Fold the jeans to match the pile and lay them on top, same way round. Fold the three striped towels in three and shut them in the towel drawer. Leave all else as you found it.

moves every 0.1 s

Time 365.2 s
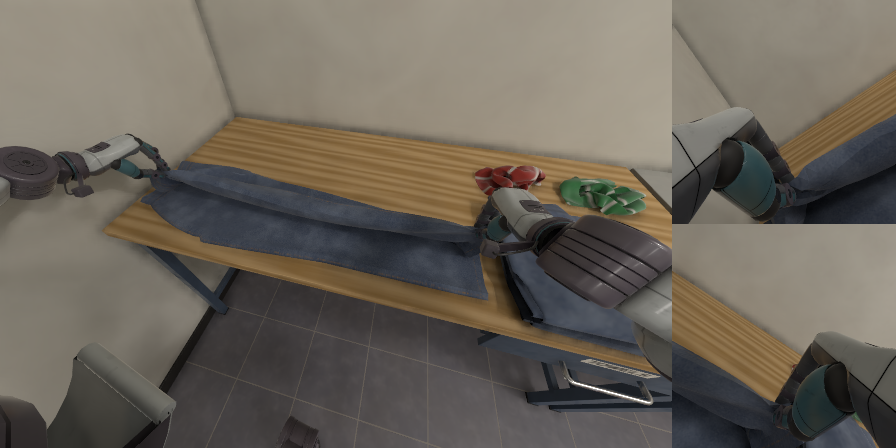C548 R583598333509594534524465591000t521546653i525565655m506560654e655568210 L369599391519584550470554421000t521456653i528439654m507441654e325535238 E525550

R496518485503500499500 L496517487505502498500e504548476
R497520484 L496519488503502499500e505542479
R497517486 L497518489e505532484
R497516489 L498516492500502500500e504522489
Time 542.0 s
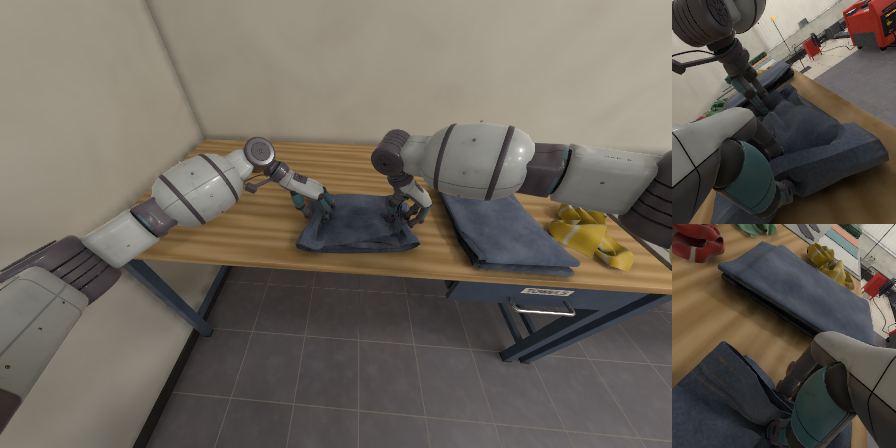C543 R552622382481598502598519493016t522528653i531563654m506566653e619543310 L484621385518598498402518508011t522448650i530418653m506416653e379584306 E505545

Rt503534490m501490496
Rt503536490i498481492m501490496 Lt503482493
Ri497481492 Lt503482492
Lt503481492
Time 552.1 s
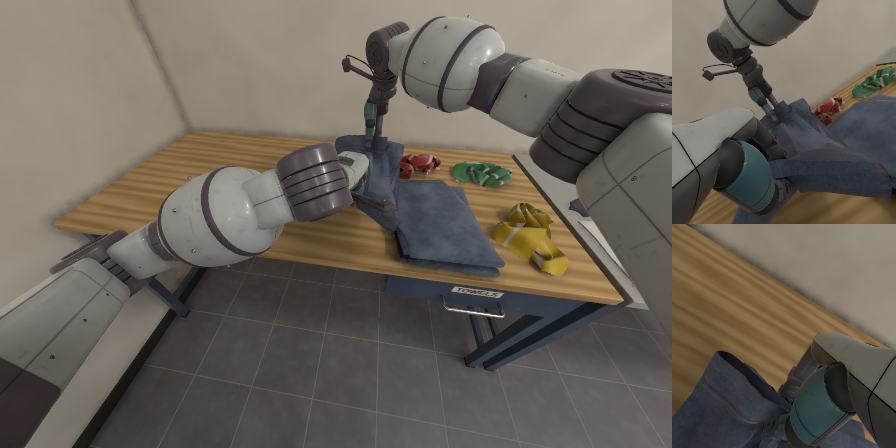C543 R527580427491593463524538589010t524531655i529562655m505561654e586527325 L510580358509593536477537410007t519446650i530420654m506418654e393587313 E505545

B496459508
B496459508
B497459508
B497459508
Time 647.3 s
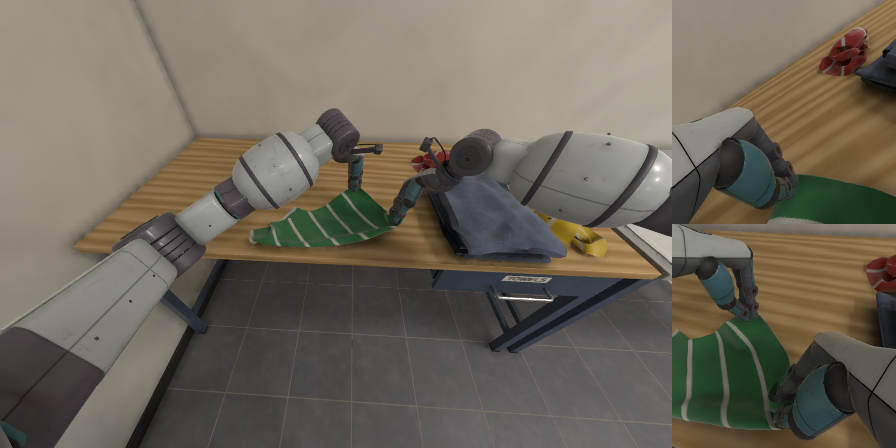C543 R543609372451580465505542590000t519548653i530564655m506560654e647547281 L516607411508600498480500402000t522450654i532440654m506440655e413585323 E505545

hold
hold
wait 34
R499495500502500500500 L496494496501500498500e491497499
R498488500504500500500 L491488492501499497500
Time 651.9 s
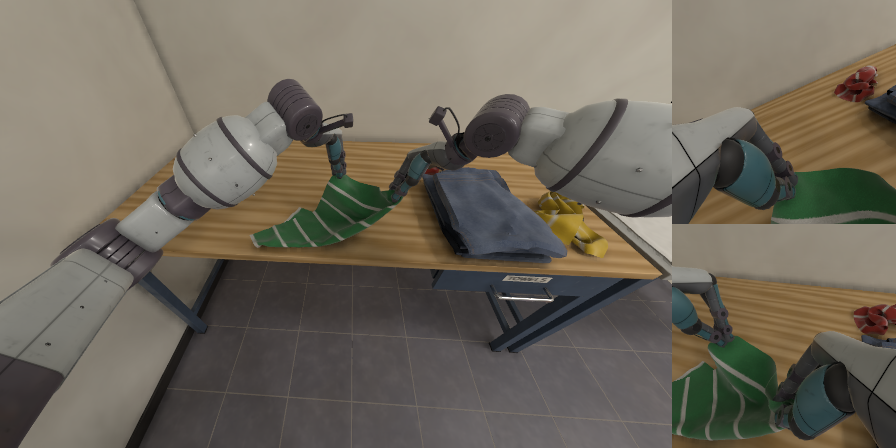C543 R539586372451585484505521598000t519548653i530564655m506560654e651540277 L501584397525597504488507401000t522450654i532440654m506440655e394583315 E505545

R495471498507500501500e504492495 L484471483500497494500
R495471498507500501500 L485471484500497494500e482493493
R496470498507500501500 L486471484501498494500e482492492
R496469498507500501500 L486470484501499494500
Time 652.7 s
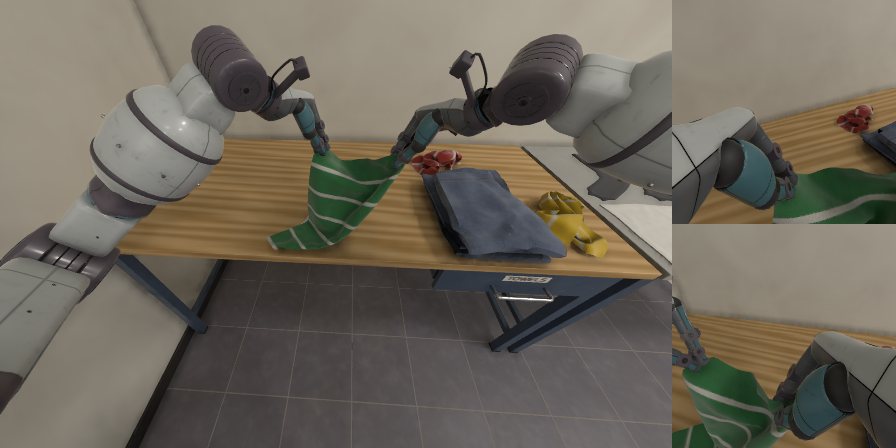C543 R535561371447585502506501600000t519548653i530564655m506560654e654533273 L490558383542590509494513401000t522450654i532440654m506440655e380579308 E505545

R497467493506499503500 L488469484502502494500
R497467493506500503500e504491493 L488468484502502494500
R497467492506500503500e503488493 L489468484502501494500
R497467491506499502500 L489468484502501494500
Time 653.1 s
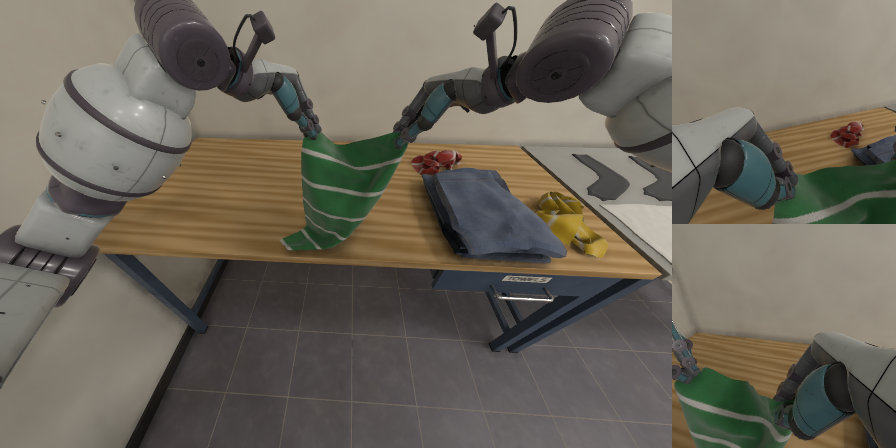C543 R533547368444582509505492600000t519548653i530564655m506560654e655530270 L485545376550586512493517402000t522450654i532440654m506440655e374577305 E505545

R497467491506499502500 L490469484502501494500
R497467490506500503500 L491470485502501494500
R497466490506500503500 L491467485503501494500
R498465489506500503500e504490493 L492467484503502494500
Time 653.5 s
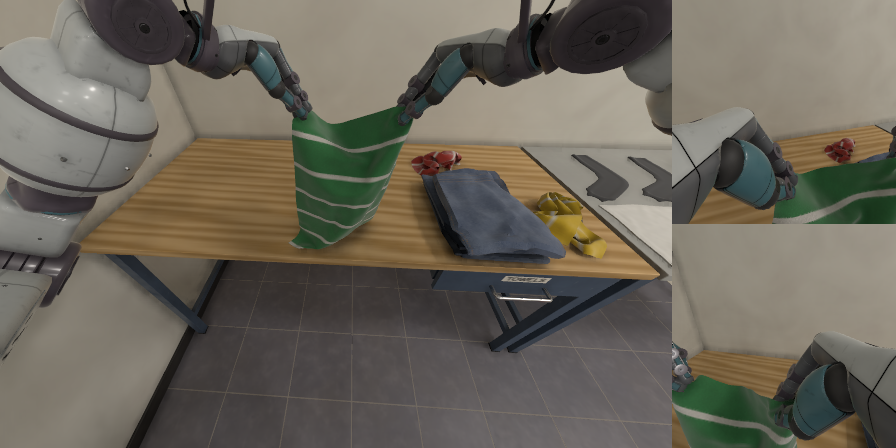C543 R532533365441579517505483598000t519548653i530564655m506560654e656528268 L482532370557581514494522403000t522450654i532440654m506440655e370574303 E505545

R498465488506499503500e503489493 L492467484502501494500e492490499
R498465488506499503500e502491494 L493468485502501494500e493489499
R498470491505500502500 L494472488502501495500e495491499
R499480494503500501500 L497483492501501496500e498496500
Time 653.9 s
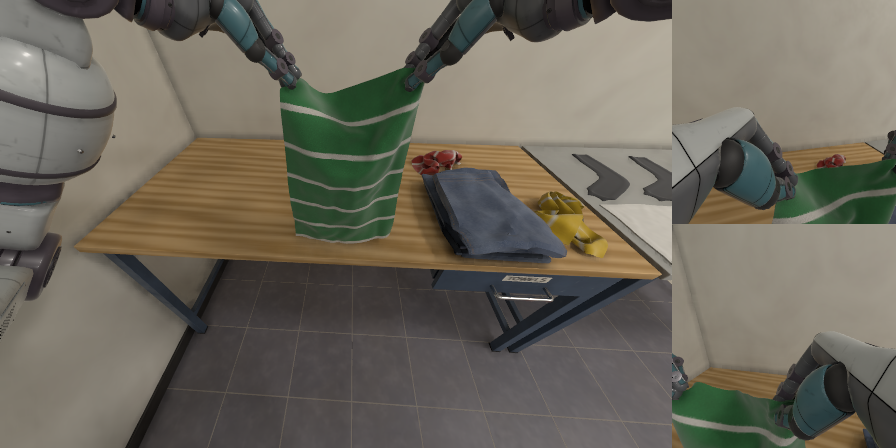C543 R531518360438575523506475597000t519548653i530564655m506560654e657523265 L479517364564575516494526404000t522450654i532440654m506440655e368569303 E505545

R499490498 L498491496
hold
R500500500500500501500
hold
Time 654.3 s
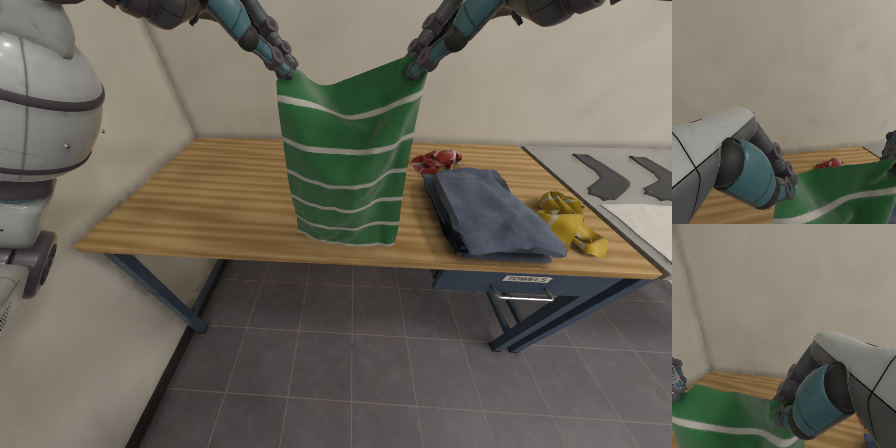C543 R531515359437574523506474596000t519548653i530564655m506560654e657522265 L478515362566574516495526404000t522450654i532440654m506440655e367568303 E505545

L501500500
hold
hold
hold
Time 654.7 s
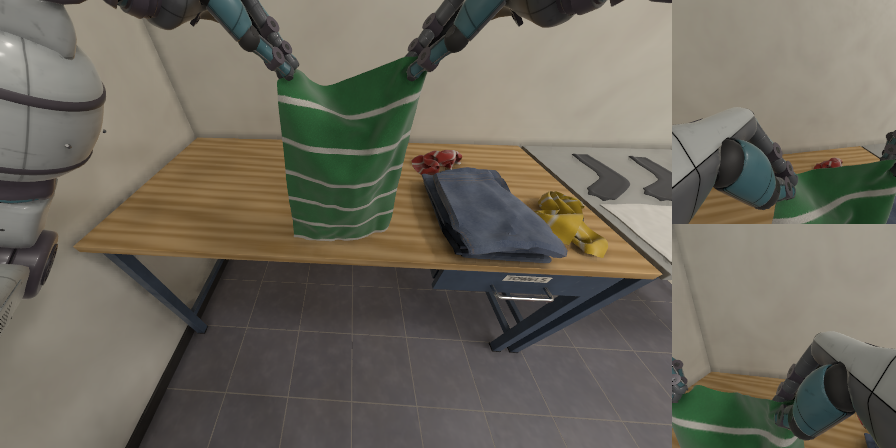C543 R531515359437574524506474596000t519548653i530564655m506560654e658522265 L479515362566574516494526404000t522450654i532440654m506440655e367569303 E505545

hold
hold
hold
hold
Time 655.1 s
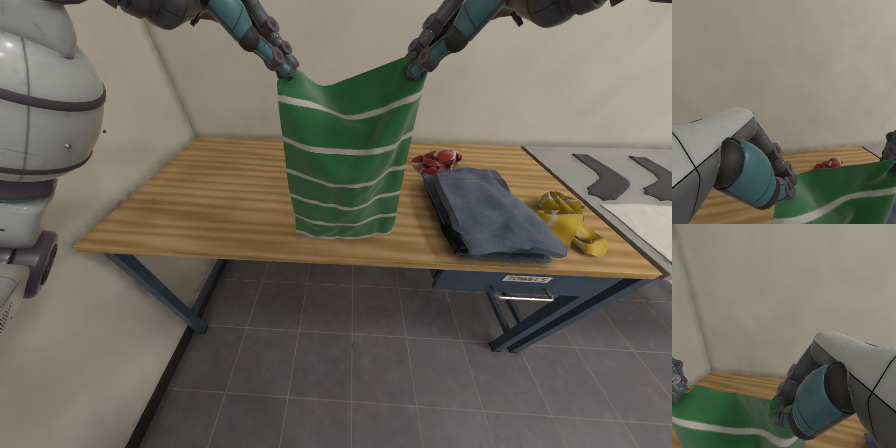C543 R531515359437574524506474596000t519548653i530564655m506560654e658522265 L479515362566574516494526404000t522450654i532440654m506440655e367569303 E505545

hold
hold
hold
hold
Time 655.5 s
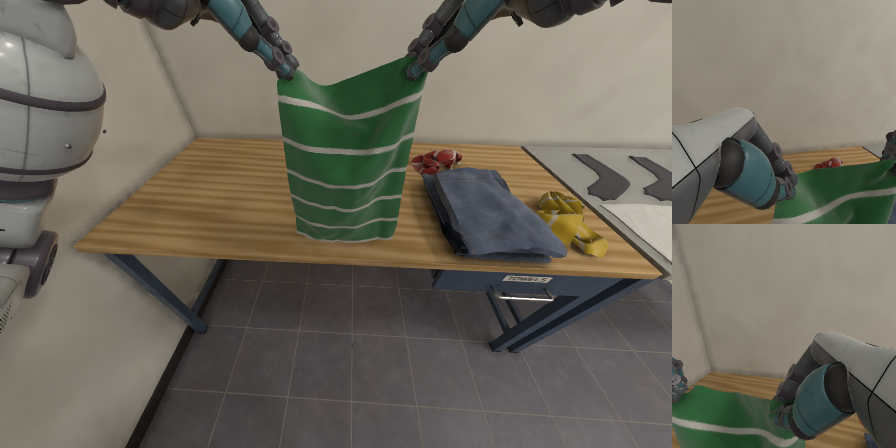C543 R531515359437574524506474596000t519548653i530564655m506560654e658522265 L479515362566574516494526404000t522450654i532440654m506440655e367569303 E505545

hold
hold
hold
hold
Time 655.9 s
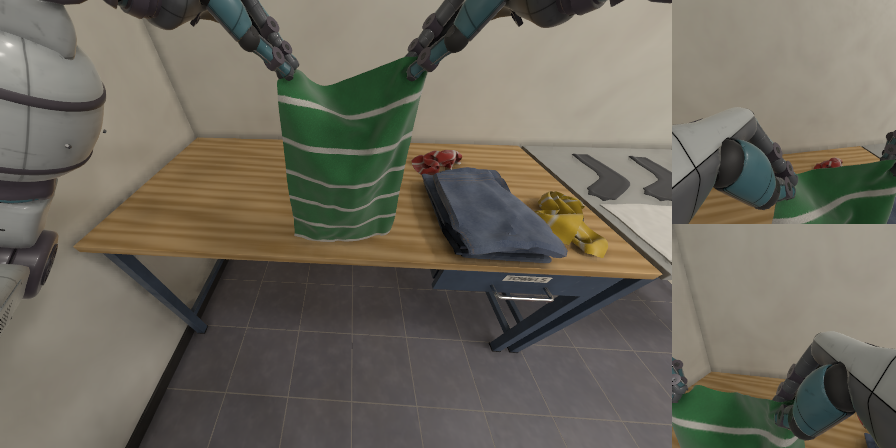C543 R531515359437574524506474596000t519548653i530564655m506560654e658522265 L479515362566574516494526404000t522450654i532440654m506440655e367569303 E505545

hold
hold
hold
R500505495 L494505496
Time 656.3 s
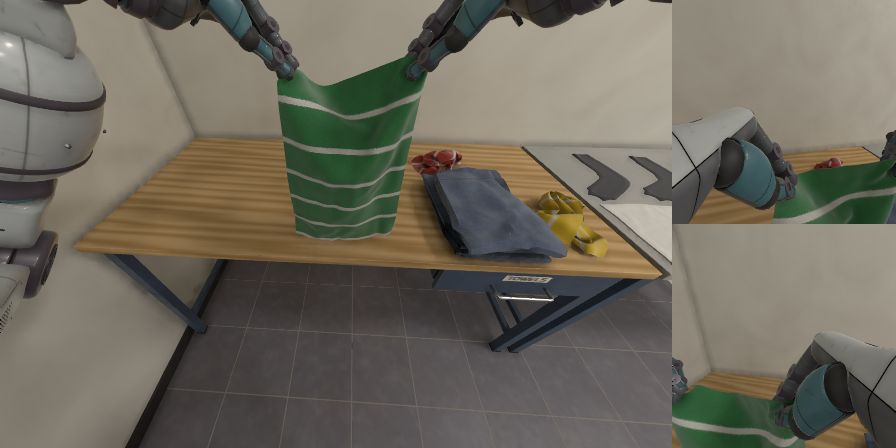C543 R531515359437574524506474596000t519548653i530564655m506560654e658522265 L479515362566574516494526404000t522450654i532440654m506440655e367569303 E505545

R501511491 L489511492
R502517491501500500500 L487517492500500501500
R502522496502500499500 L489521496501500501500
R502525508502500498500 L495524509502500502500
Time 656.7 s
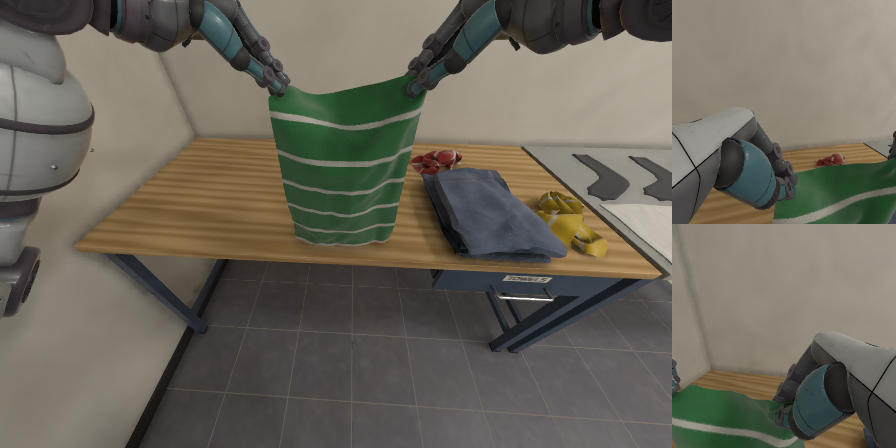C543 R532522356437574525506473596000t519548653i530564655m506560654e660526262 L474522360565574517494527404000t522450654i532440654m506440655e362573296 E505545

R502525521502500498500e498507505 L500525521503500502500
R501525528503500498500 L503525528503499502500
R501525529503501498500 L503525528502499502500
R501524527502501498500 L502523526502499501500
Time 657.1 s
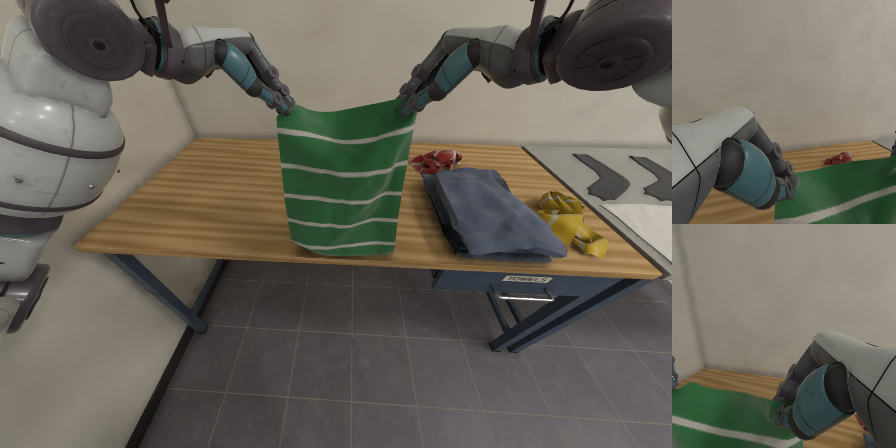C543 R532532366440575528505469595000t519548653i530564655m506560654e658530265 L474532370562576520494530405000t522450654i532440654m506440655e363578294 E505545

R502523525502501498500 L501523525502499501500
R501523525502501498500 L502523525502499502500
R501523525501501498500e493507512 L502523526502499502500
R502522526501501498500e493508512 L502523526
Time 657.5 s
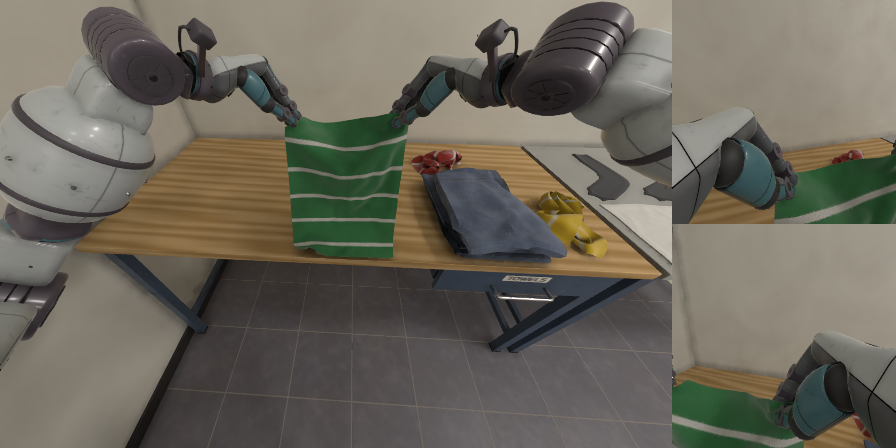C543 R533541376442576529505467594000t519548653i530564655m506560654e655534270 L475541380561576522494532405000t522450654i532440654m506440655e366583294 E505545

R502522526e494509511 L501523526502499501500
R501523526502501499500e494510511 L502523525502499502500
R502521527502501498500 L502521526
R501521526501501498500 L502521526502499501500
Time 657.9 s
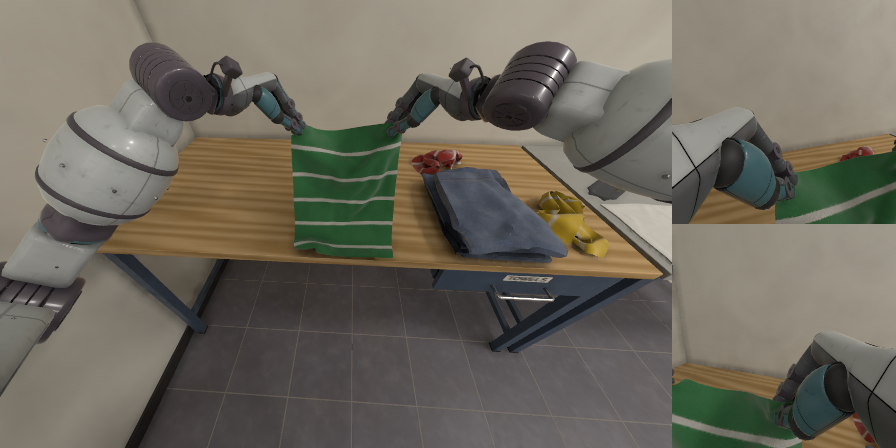C543 R533551389445577531505465594000t519548653i530564655m506560654e652537275 L476551392559577524494534406000t522450654i532440654m506440655e370587295 E505545

R502522526501501498500 L502522526502499501500
R501522526502501498500 L502523526502499502500
R502522526 L502522526
R502522526502501499500e490509512 L502521526502499501500
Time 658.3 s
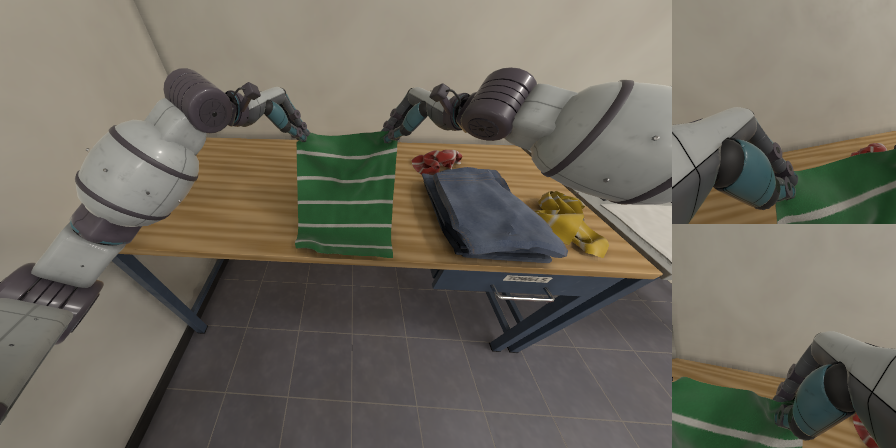C543 R534561400447578533505464593000t519548653i530564655m506560654e648542281 L476561403556578526494536407000t522450654i532440654m506440655e374591297 E505545

R502522526502501498500e489508513 L502522526502499501500
R501522526502501498500e489509513 L501522526502499502500
R501523526501502498500 L502523526501499502500
R502522527501502498500 L502522526502498502500
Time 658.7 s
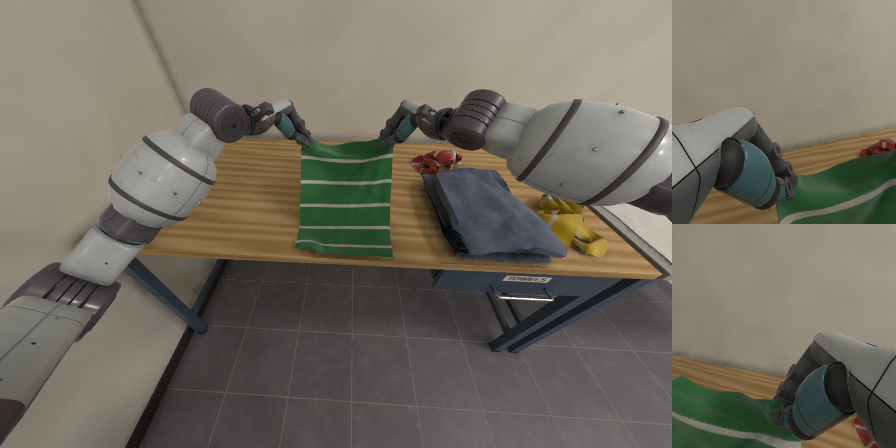C543 R535571411449579535505462592000t519548653i530564655m506560654e643545287 L477571415554579528494537407000t522450654i532440654m506440655e379594299 E505545

R502522526501501498500 L502522526502498502500
R501522526501501498500 L502522525502499502500
R501521526502501498500e486510513 L502521526502499502500
R501522526502502498500e485508514 L502522526501499502500
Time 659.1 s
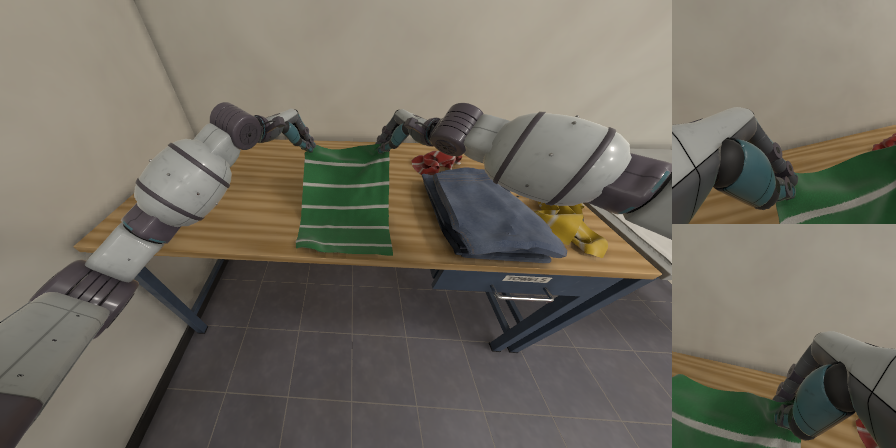C543 R535580422452580536504461592000t519548653i530564655m506560654e637550293 L478580426551580530494539408000t522450654i532440654m506440655e384596302 E505545

R502522526501502497500 L502522526501498502500
R502523526501501497500 L502522525502498502500
R501522526502501498500 L502523526502499502500
R501522526502502498500 L502522526502499502500e513500509
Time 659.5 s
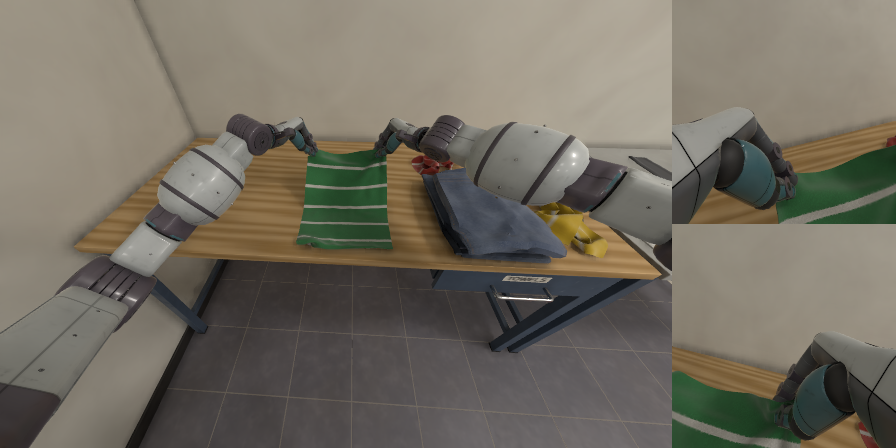C543 R536590434456581538504460591000t519548653i530564655m506560654e631553298 L478590437548581532494540409000t522450654i532440654m506440655e391597305 E505545

R501521526501502498500 L503522526502499502500
R502521526501501498500 L502521526502498502500
R502520526501501498500e481507513 L502521525501498502500
R501518521501501498500e483506511 L501518520501499502500
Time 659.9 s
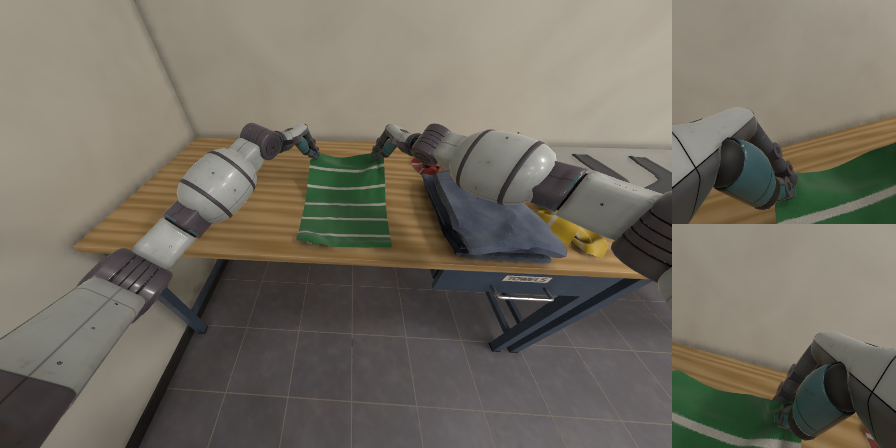C543 R537599445458582539505459591000t519548653i530564655m506560654e623556304 L479599448546582534494541409000t522450654i532440654m506440655e397597309 E505545

R501512515501501498500e488505507 L501512515
R500506507501501499500e494504503 L500506507501499501500
Re498503501
hold
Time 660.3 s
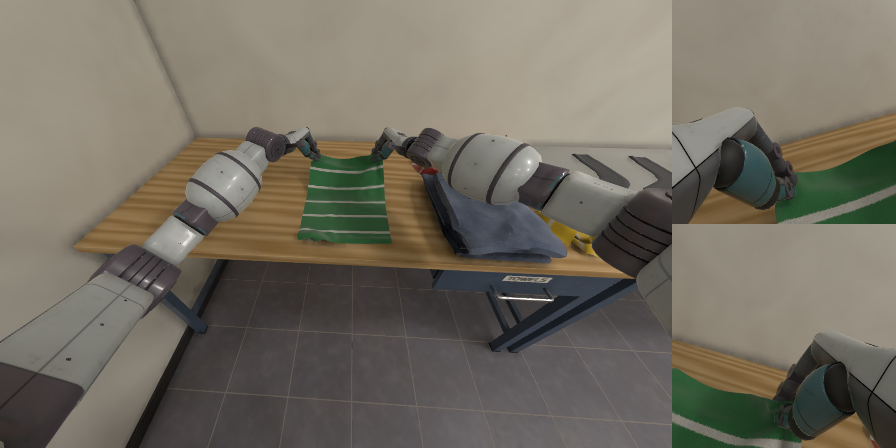C543 R537603449460582540505458591000t519548653i530564655m506560654e619558307 L479603452544582535494542409000t522450654i532440654m506440655e400596311 E505545

R500499500 L500499500
hold
hold
hold
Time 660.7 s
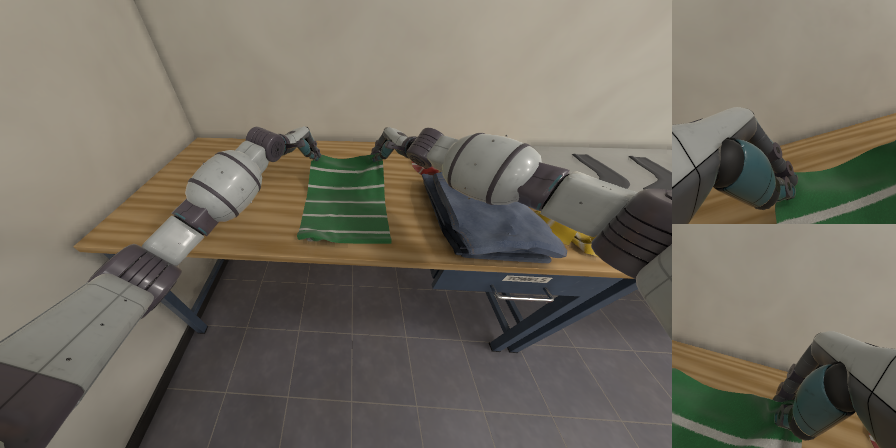C543 R537602449460582541505458590000t519548653i530564655m506560654e619558307 L479602452544582536494542409000t522450654i532440654m506440655e400596311 E505545

hold
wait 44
R501500503 L500500503
R501501507501500500500 L500501507501500500500
R501501511 L501501511
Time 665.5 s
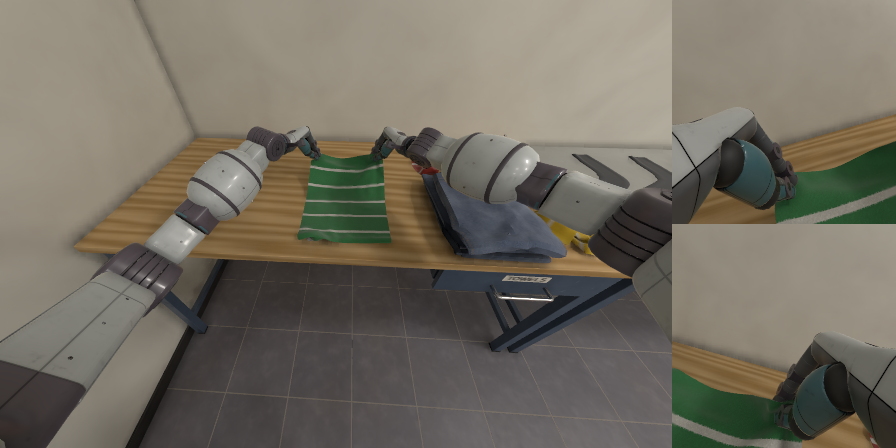C543 R537603451460582541505457590000t519548653i530564655m506560654e618558307 L479603454544582536494543410000t522450654i532440654m506440655e401596312 E505545

R502502514501500500500 L501502514501500500500
R503500516502501500500 L501500516502500499500
R502501515 L500501516
R502501515 L501501515
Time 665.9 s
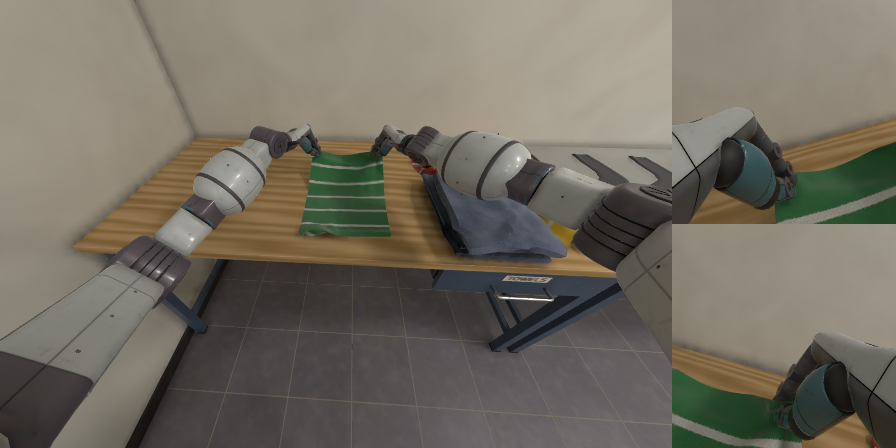C543 R538603456460581542505456590000t519548653i530564655m506560654e614558310 L480603460545581537495544410000t522450654i532440654m506440655e405594315 E505545

R502500516502500499500e487493509 L501501515502500500500
R502501516 L501501516
R502501515502500500500 L501501516502499500500
R502501515 L502501515
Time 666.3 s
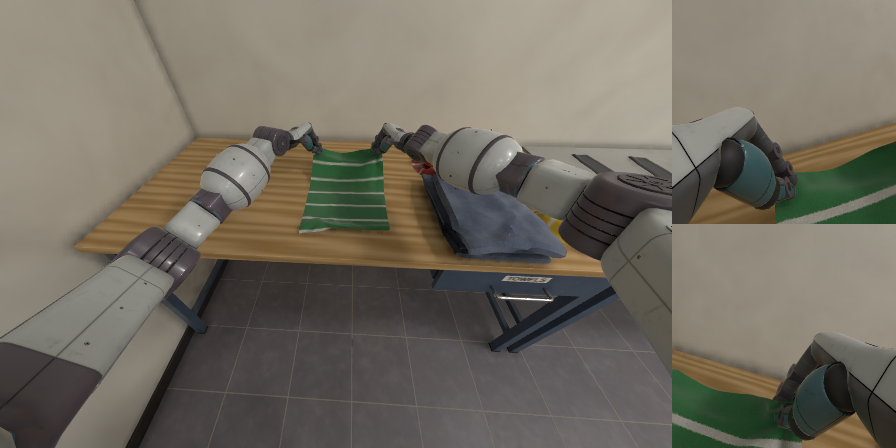C543 R538604463460580544505454589000t519548653i530563655m506560654e608555314 L480604467545580539495546411000t522450654i532440654m506440655e410591318 E505545

R503501515501501500500 L501501514
R501500513 L500500512502500500500
R500502509 L500501509
R501500505501500500500
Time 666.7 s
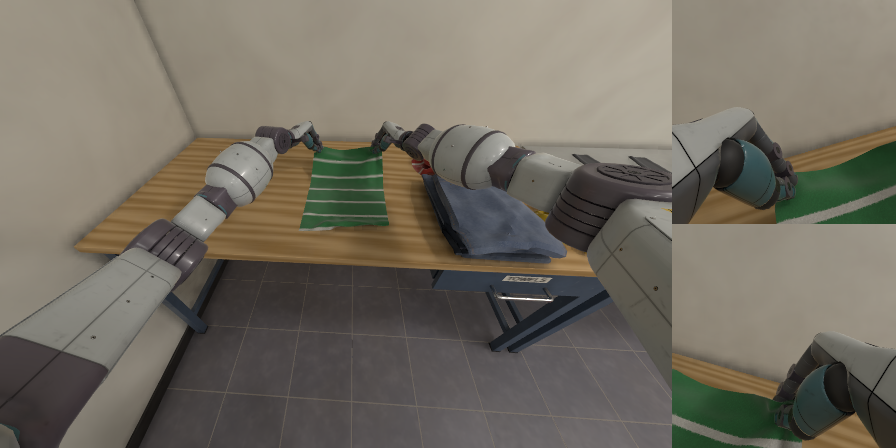C543 R539604469460580545506453588000t519548653i530563655m506560654e603553317 L480604472545580540495547412000t522450654i532440654m506440655e414589321 E505545

hold
hold
hold
hold
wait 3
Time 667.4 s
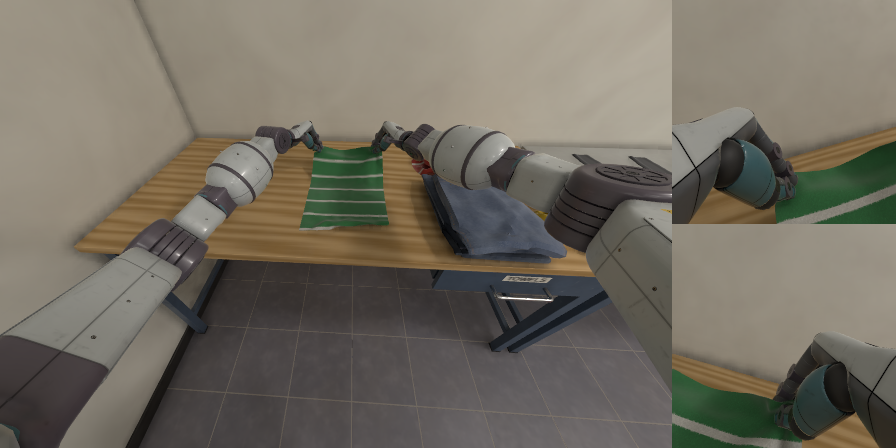C543 R539604469460580545505453588000t519548653i530563655m506560654e602553317 L480604472545580541495548412000t522450654i532440654m506440655e414589321 E505545

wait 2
B504500500
B515500500
B531500500
B544500500
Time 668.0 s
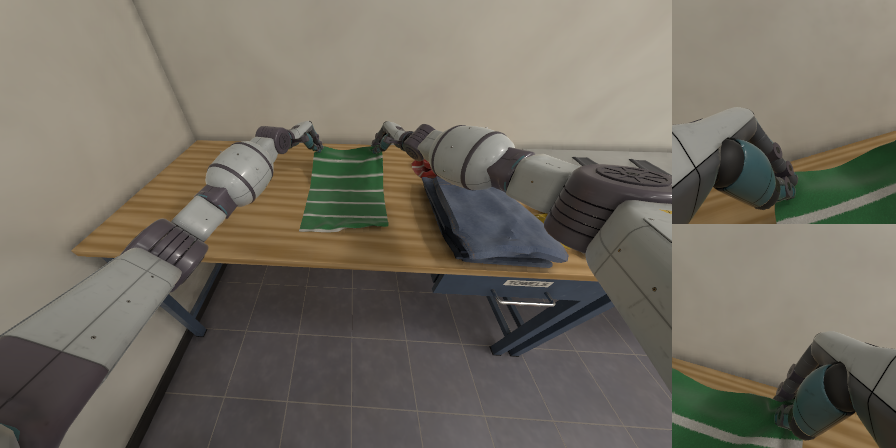C543 R539602470460579546506452588000t519548653i530563655m506560654e603554319 L480602473545579541495548413000t522450654i532440654m506440655e414589323 E505545

B549500499
B546500499
B534500500
B516500500
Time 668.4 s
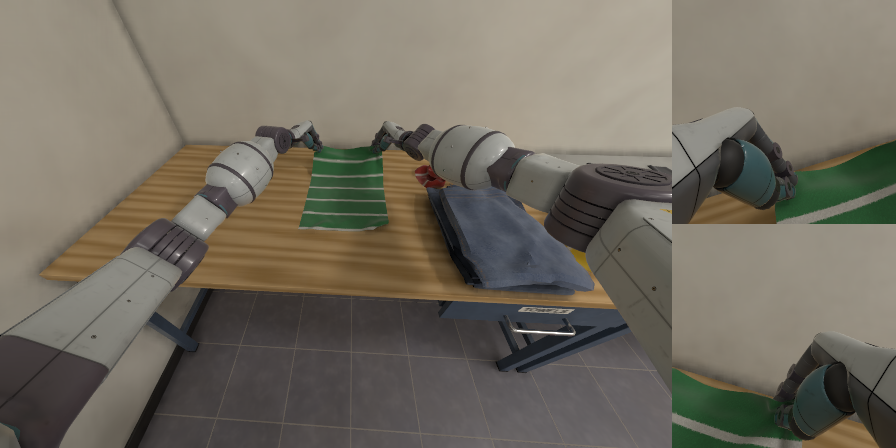C544 R539605468460580545505453588000t519548653i530563655m506560654e602553315 L480605472545580540495547412000t522450654i532440654m506440655e414588319 E505545

hold
hold
hold
hold
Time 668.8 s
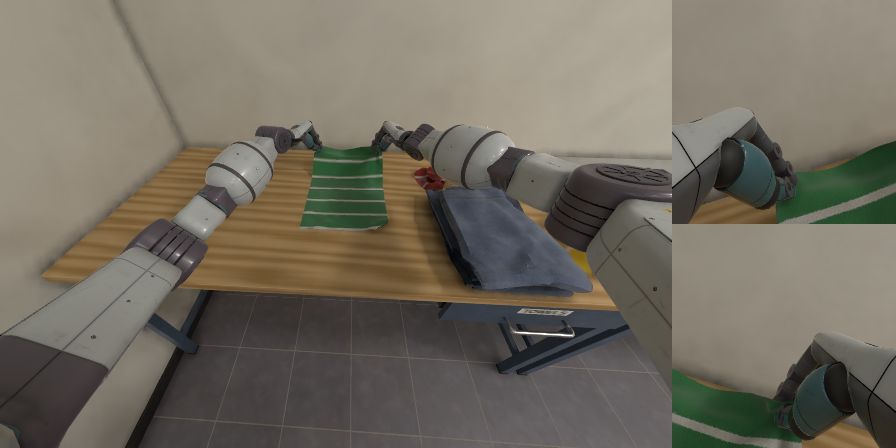C543 R539603469460580546505452588000t519548653i530563655m506560654e603553318 L480603473545579541495548412000t522450654i532440654m506440655e414589322 E505545

hold
hold
hold
hold
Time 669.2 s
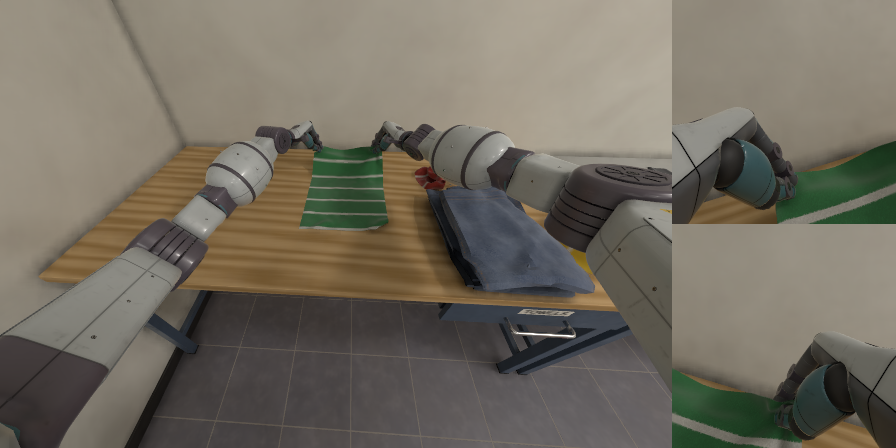C543 R539604469460580545505453588000t519548653i530563655m506560654e602553317 L480604472545580540495547412000t522450654i532440654m506440655e414588321 E505545

hold
hold
hold
hold
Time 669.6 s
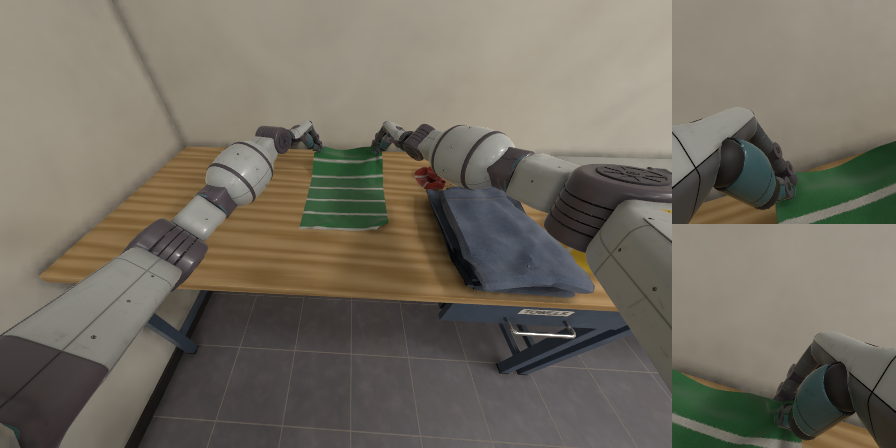C543 R539604469460580545505453588000t519548653i530563655m506560654e602553317 L480604472545580540495547412000t522450654i532440654m506440655e414588321 E505545

hold
hold
hold
R500498496499500500500 L500498496499500501500
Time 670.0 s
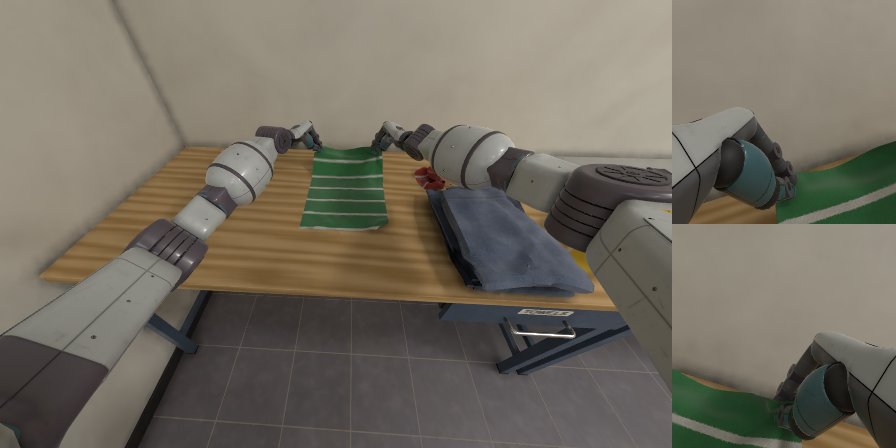C543 R539604469460580545505453588000t519548653i530563655m506560654e602553317 L480604472545580541495548412000t522450654i532440654m506440655e414589321 E505545

R500495491498500499500 L500495491498500501500
R500492486496501498500 L499492486497499502500
R499491482495501498500 L500491482495499502500
R499492480495501498500 L500493480494499503500
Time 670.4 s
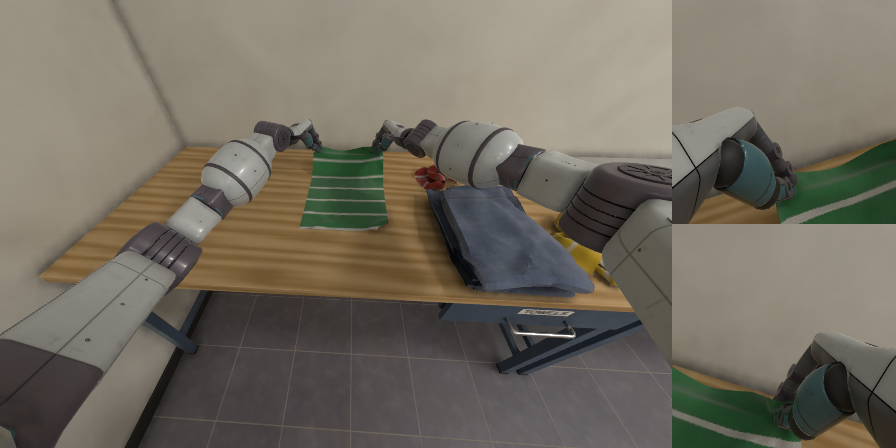C543 R539601463462583542506457590000t519548653i530563655m506560654e608551315 L480601467543582537495543410000t522450654i532440654m506440655e411590320 E505545

R499495480495500498500 L500495479495499503500
R500497480495500498500e515489493 L500498479496499503500
R499499479496500498500e515491492 L501499480496499502500
R499500478497500499500e516496490 L500500479
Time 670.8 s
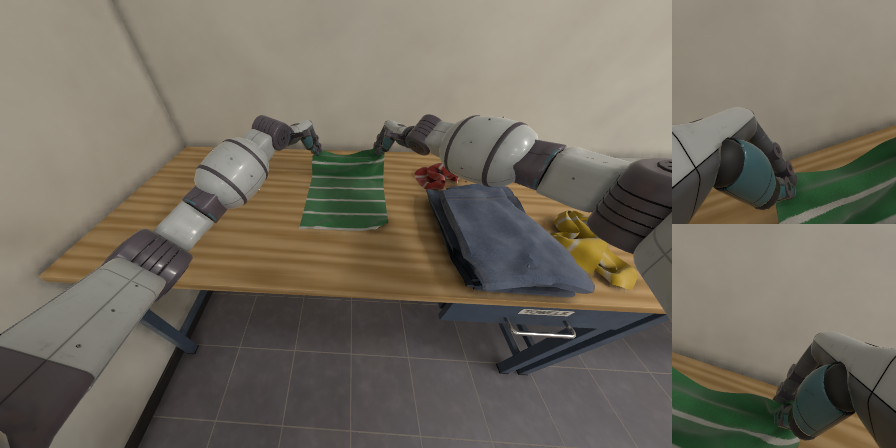C543 R539600454465586537505462592000t519548653i530563655m506560654e615548311 L480600458539586533495538407000t522450654i532440654m506440655e406592316 E505545

R500501478497500499500e515499490 L500501478498500501500
R500502479e514499491 L500503478498500502500
R499503479498500499500 L501502479498500502500
R499505479 L500504480
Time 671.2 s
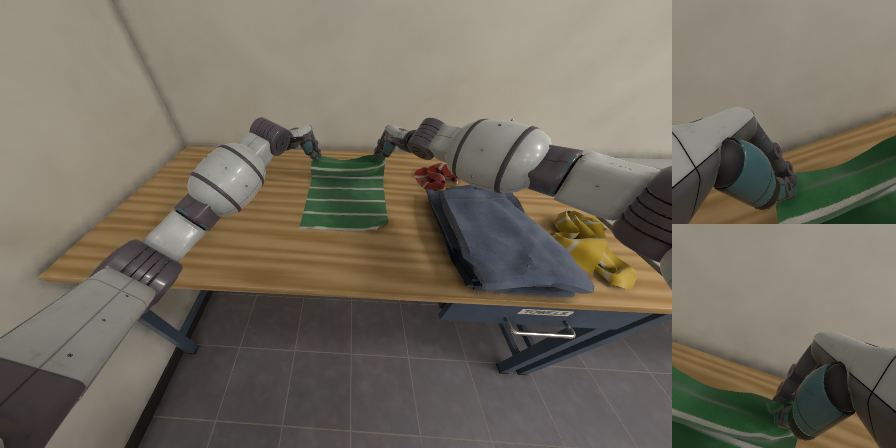C543 R539601447466587535505464593000t519548653i530563655m506560654e621549307 L480601450537587532495536407000t522450654i532440654m506440655e401595312 E505545

R499505479500501498500 L500504480500500501500
R499507480501501498500 L499507480501500501500
R498509480502500498500 L499509480503499502500
R499511481503500499500 L499511480503499501500
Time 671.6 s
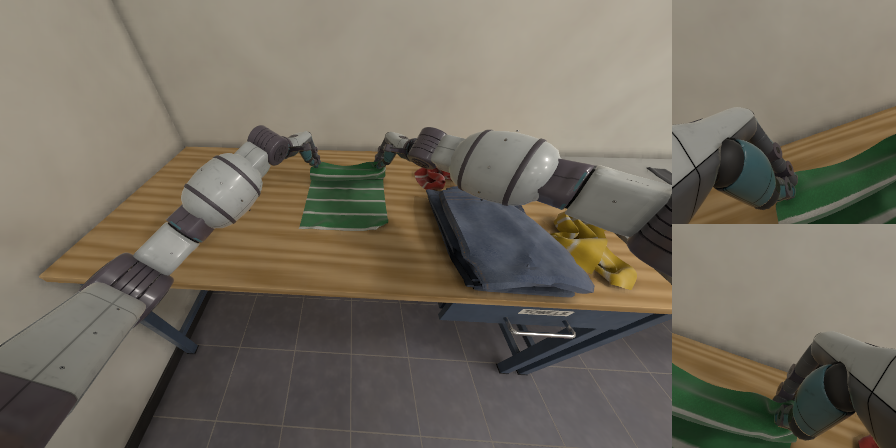C543 R539603438469588536505463593000t519548653i530563655m506560654e626553302 L480603441535588533495537407000t522450654i532440654m506440655e396600307 E505545

R498513481503500499500e510514488 L500513481503500501500e488512484
R499513482504501498500e509514489 L499513482504500501500e488511484
R498514483504501498500 L499514483504500502500
R498516483504501498500 L499515483504499502500
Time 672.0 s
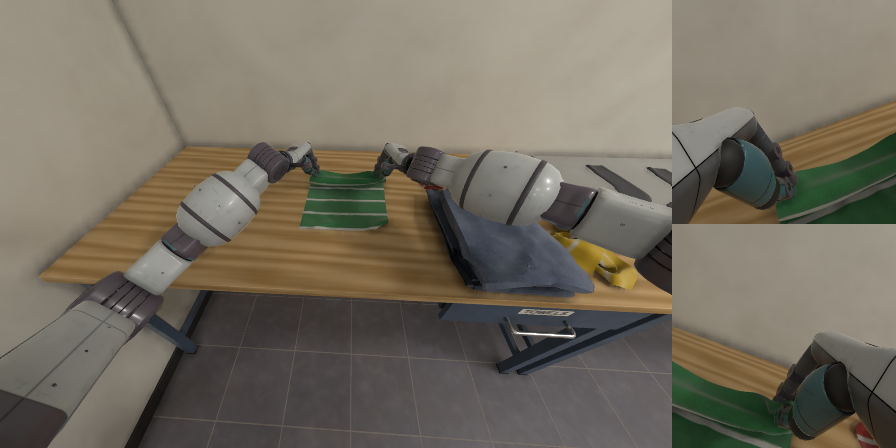C543 R538608430471586541505458591000t519548653i530563655m506560654e630560297 L479608433533586538495542409000t522450654i532440654m506440655e392605299 E505545

R499515484504501498500 L500515484504499502500
R499517485504501498500 L500517485504499502500
R498517486504501497500 L499517486504499502500
R498516489503501497500 L499515489504499502500
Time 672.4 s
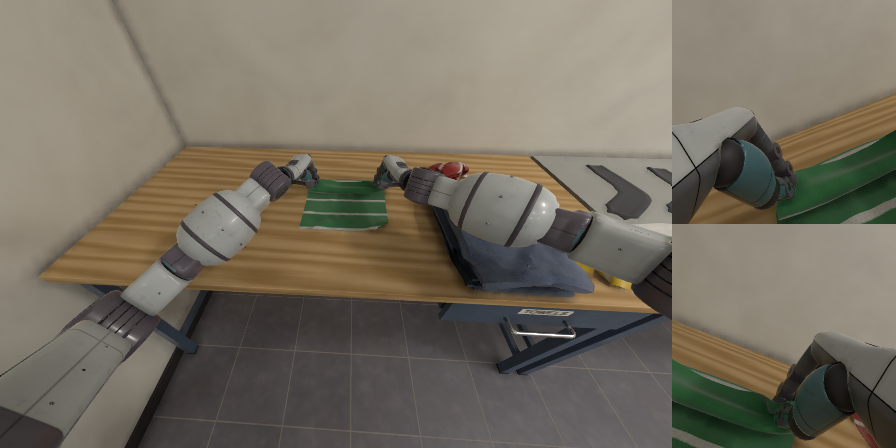C543 R538616423475585547505452588000t519548653i530563655m506560654e632568293 L479616426530585544495548412000t522450654i532440654m506440655e390612292 E505545

R499510493 L499510492503499501500
R500505496502500499500e501503497 L501505496
R500503498501500500500
L500501500
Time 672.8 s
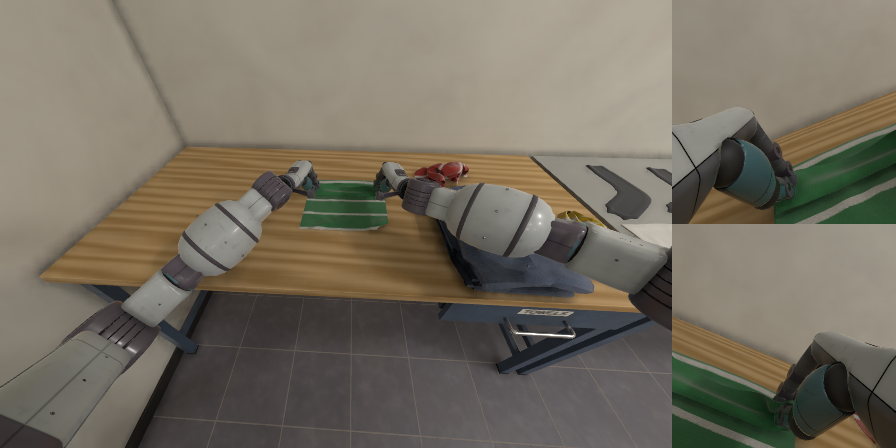C543 R538619421477584550505450586000t519548653i530563655m506560654e632571291 L479618424529584547495550414000t522450654i532440654m506440655e391615289 E505545

hold
hold
hold
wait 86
R501497502 L500497502
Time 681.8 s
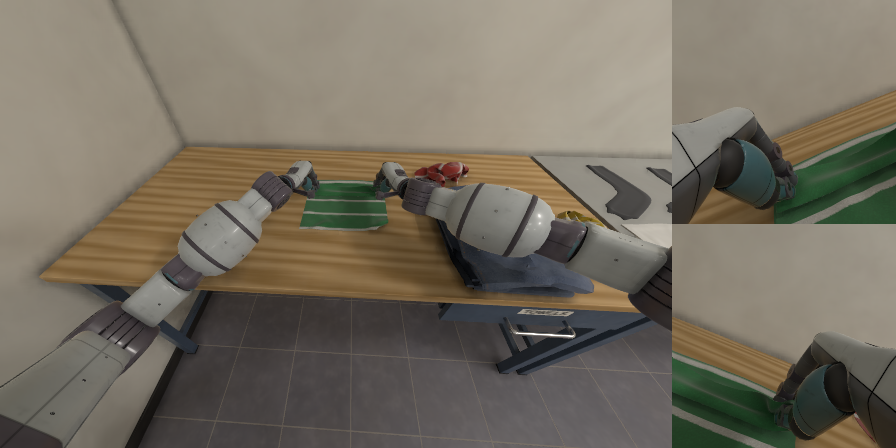C543 R538619421477584550505450587000t519548653i530563655m506560654e632571291 L479619424529584547495550413000t522450654i532440654m506440655e391615289 E505545

R501493504 L500493504501500500500
R501489506501500499500 L500489506
R500488507 L500488507501500500500
R500488509502500500500 L501488509501500500500
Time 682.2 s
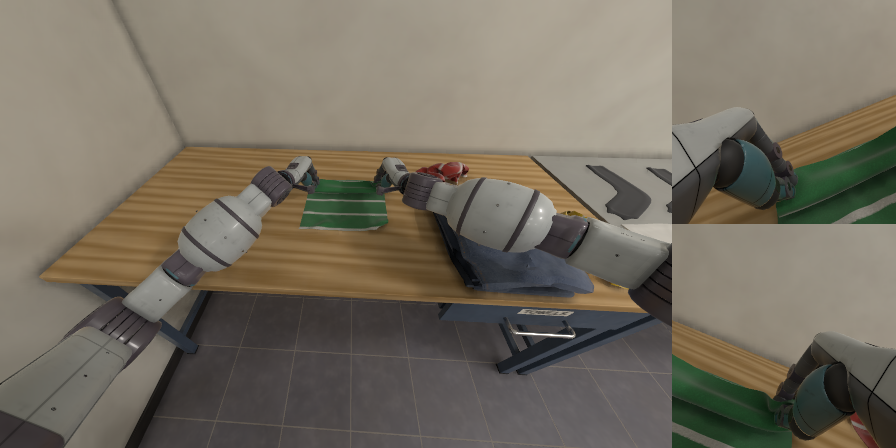C543 R538615423477583550505449586000t519548653i530563655m506560654e632569293 L479615426529583548495551414000t522450654i532440654m506440655e391613291 E505545

R500489510 L501490510501500500500
R501493510501500500500 L501493510502500500500
R501494510502500499500 L501495510
R501498510e496498505 L501497511502500500500
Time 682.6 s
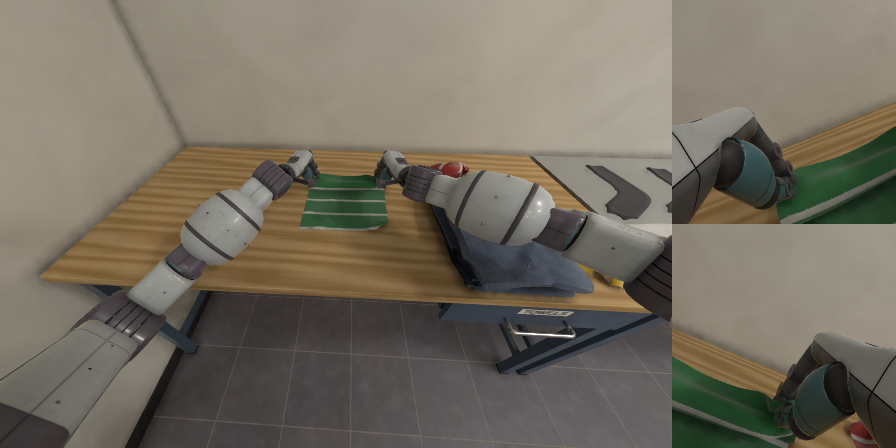C543 R538611427477582552505447585000t519548653i530563655m506560654e630568294 L479611431529582549495552415000t522450654i532440654m506440655e393612294 E505545

R501500511502500500500e495499505 L500499512502500500500
R501502513502500500500 L500503512502500500500
R501503513502500500500 L500503512502500500500
R501504510502500500500 L501504510502500500500
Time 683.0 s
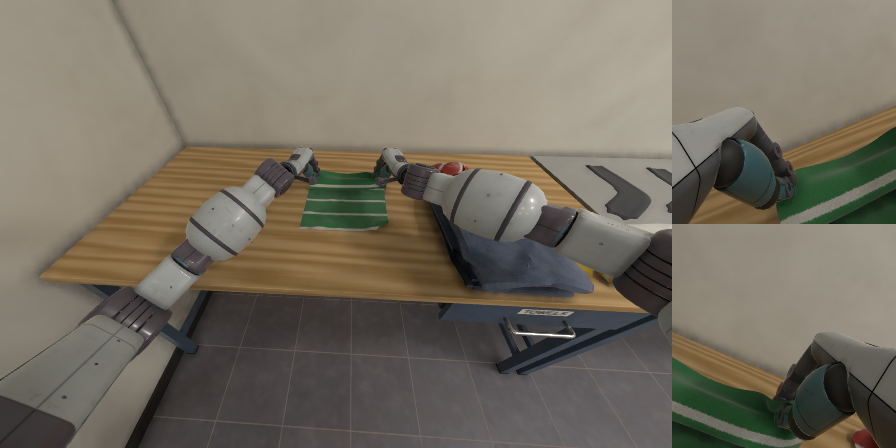C543 R539612433477581554504445584000t519548653i530563655m506560654e628569297 L479612436529581551495555416000t522450654i532440654m506440655e396612296 E505545

R500504507 L501503508e502499504
R501502504
R500499502501500500500 L499499502
L500499500
